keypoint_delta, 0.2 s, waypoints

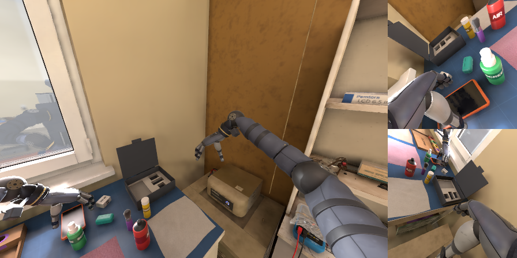R 76 335 540, 0 100 0, -99 0 11, 96, tips 15 -12 123, 21 106 124, 4 106 125, -13 107 122, -28 104 102. L -473 491 372, 2 100 1, -72 2 -69, 91, tips 15 6 125, 21 -100 125, 4 -100 125, -12 -100 122, -28 -100 105. Base. Camera 1306, 0 33 95, 100 0 0

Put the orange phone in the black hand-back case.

R500500500 L500514500497501497503500504t500500500i500500500m500500500r500500500l500499500 B500500500
